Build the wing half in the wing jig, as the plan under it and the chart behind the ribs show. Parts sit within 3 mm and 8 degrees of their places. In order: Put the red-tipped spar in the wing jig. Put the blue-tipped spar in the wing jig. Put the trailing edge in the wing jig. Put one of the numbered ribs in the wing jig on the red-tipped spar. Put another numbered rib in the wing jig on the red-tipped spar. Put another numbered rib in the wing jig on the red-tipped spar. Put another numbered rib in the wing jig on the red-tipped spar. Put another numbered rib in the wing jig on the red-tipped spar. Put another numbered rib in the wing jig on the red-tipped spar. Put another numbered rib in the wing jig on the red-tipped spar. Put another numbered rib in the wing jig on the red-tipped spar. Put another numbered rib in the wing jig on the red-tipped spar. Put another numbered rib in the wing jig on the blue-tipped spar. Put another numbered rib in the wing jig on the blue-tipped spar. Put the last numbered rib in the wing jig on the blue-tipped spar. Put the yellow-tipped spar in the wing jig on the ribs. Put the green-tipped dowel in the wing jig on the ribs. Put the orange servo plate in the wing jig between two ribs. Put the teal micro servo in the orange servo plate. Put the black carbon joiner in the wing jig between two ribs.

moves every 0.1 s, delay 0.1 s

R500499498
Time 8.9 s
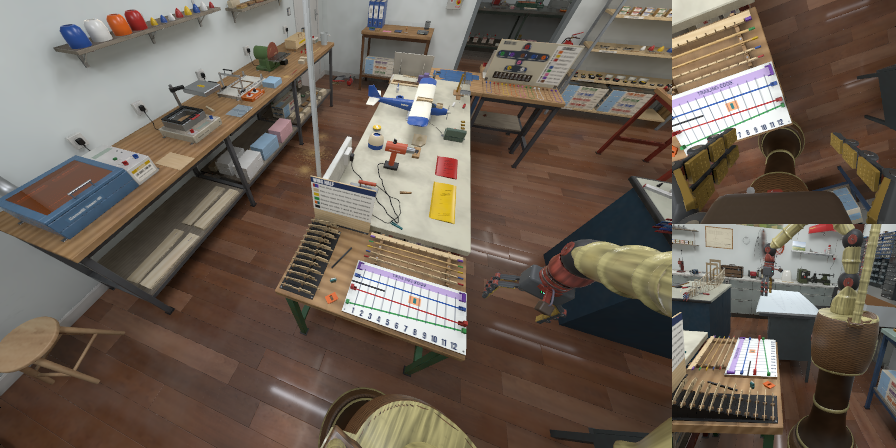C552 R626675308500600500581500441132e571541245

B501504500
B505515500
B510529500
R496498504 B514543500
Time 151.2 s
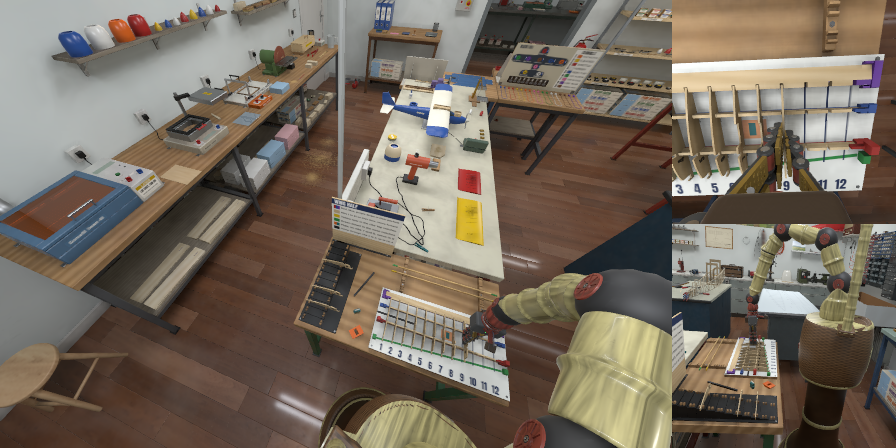C552 R622745301497600494594501466002e596580273

R500503500501500499500
R500503499502500499500
R499504498504500499500
R499504497505500498500
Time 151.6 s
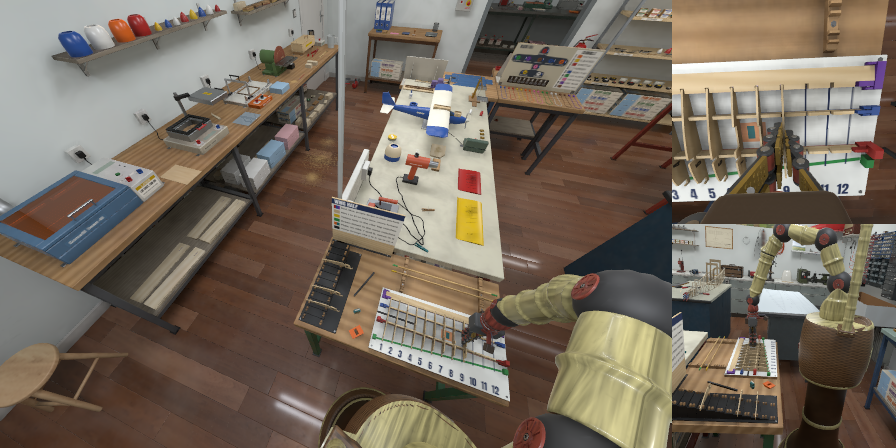C552 R622747301498600496594500466002e596581273

R500502498
R500500498
hold
hold
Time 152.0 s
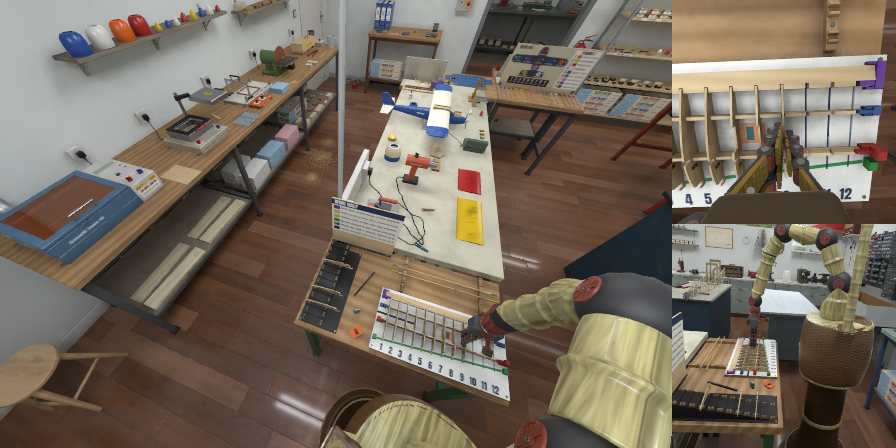C552 R622748301500600500594500466002e597581272

R500500499500500500511
hold
hold
hold
hold
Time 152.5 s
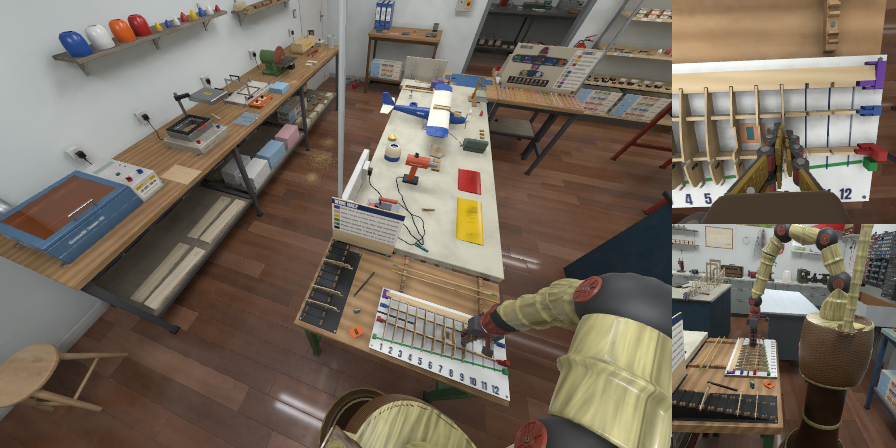C552 R622748301500600500594500466003e597582272

hold
hold
hold
R499498499
hold
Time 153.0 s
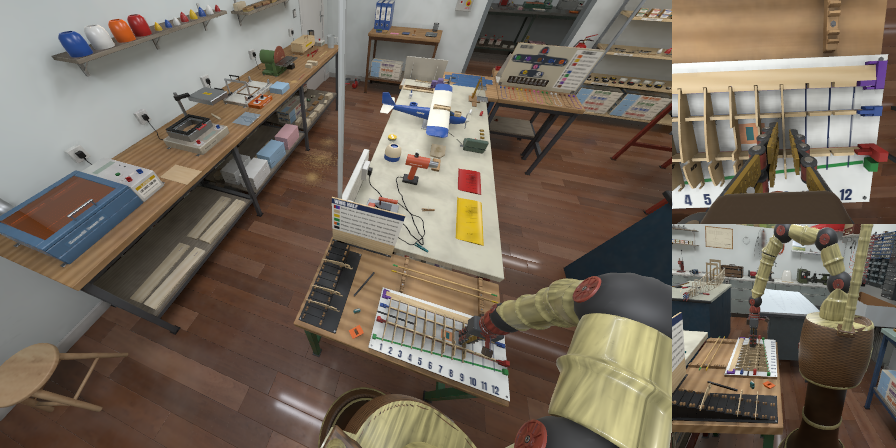C552 R622749301500600500594500466017e597582272

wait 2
R500494499
R499488499
R497478500500499500500
R492471500500498500500
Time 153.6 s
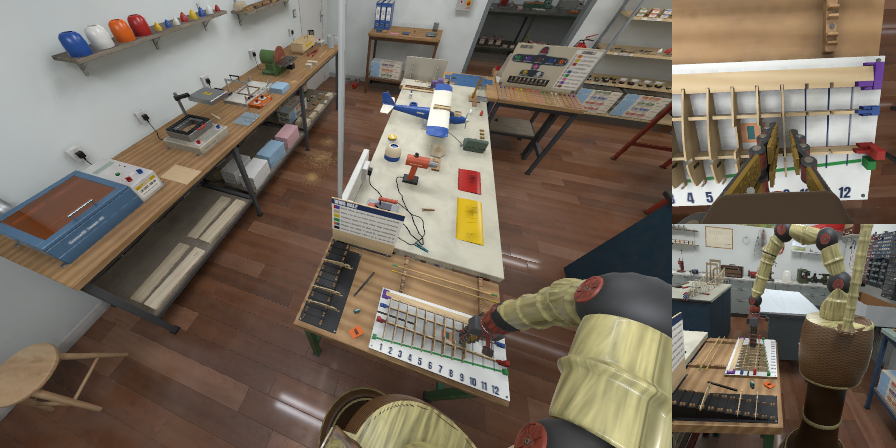C552 R621746301500600500594500466017e594578271

R480473504500494500500
R465482507500489500500
R454492511500485500500
R448497513500483501500
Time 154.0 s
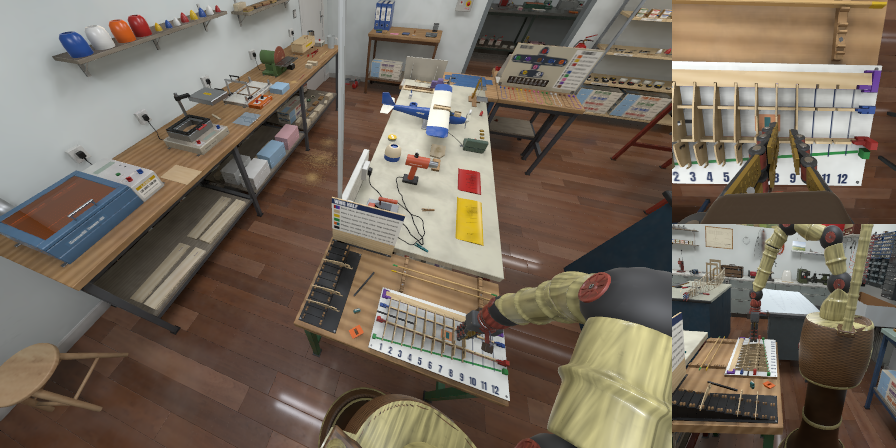C552 R611737304500600500597500476017e584571271

R446499513500483501500
R446498513500483501500
R446498512500483501500
R446499511501483501500
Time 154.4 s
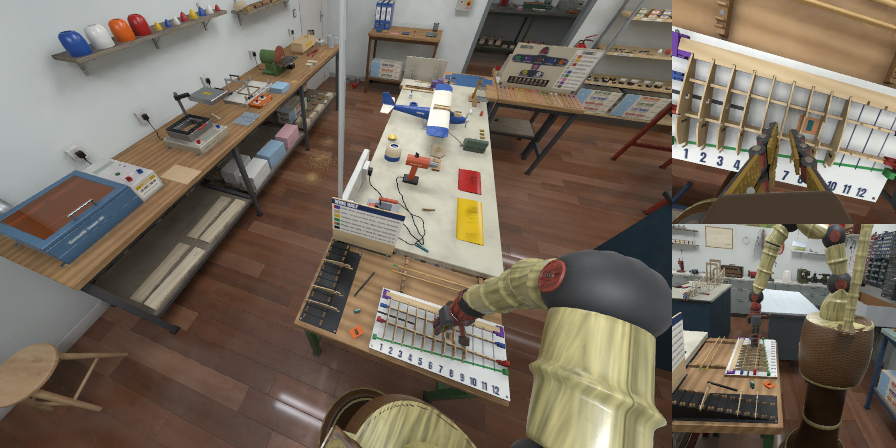C552 R592736309500600499600500498017e575569275

R446499512501483501500
R446499512500482501500
R446499512500482501500
R446499512500483501500
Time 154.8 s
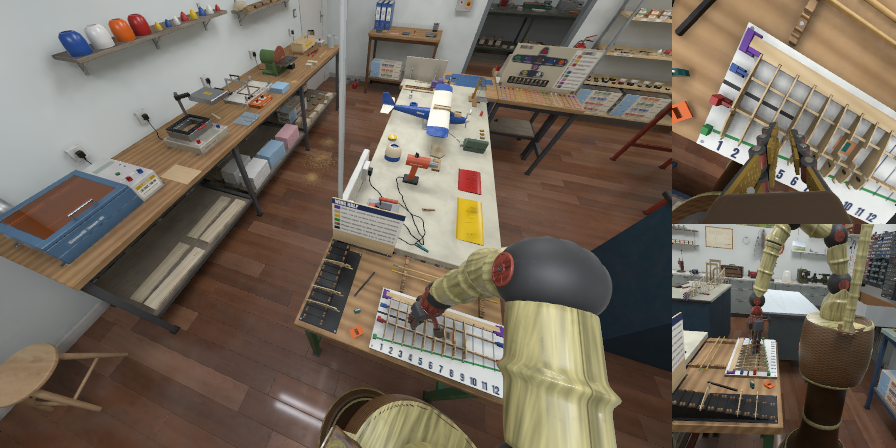C552 R570736314501600499597499523017e561569280

R446498512501483501500
R446498512501483501500
R446499512500482501500
R446499513500482501500
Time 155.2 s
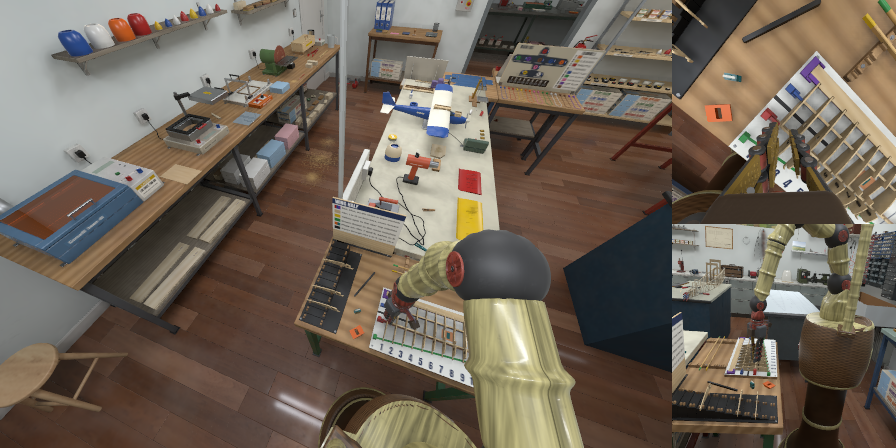C552 R548736320501600500589499546017e546569282

R446499513500483502500
R446498513500483502500
R446498512500483501500
R446498513500483501500
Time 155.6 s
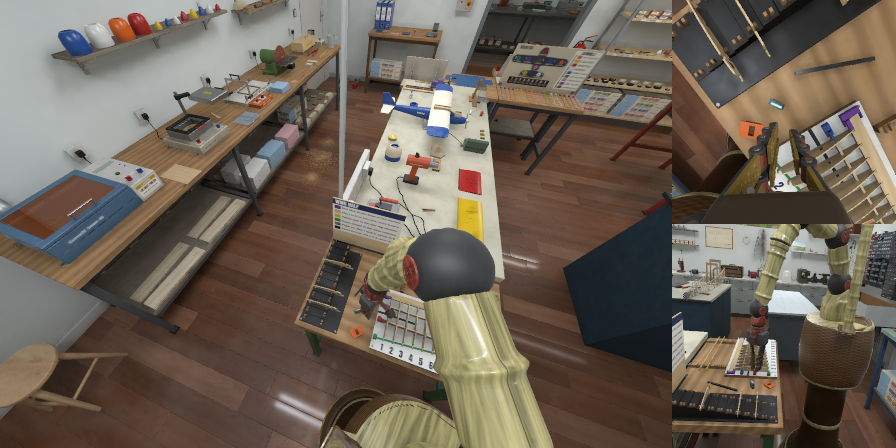C552 R526736325501600499574500567017e532571284

R446499512500483501500
R446498513501482501500
R446498513500482501500
R448499512500483501500
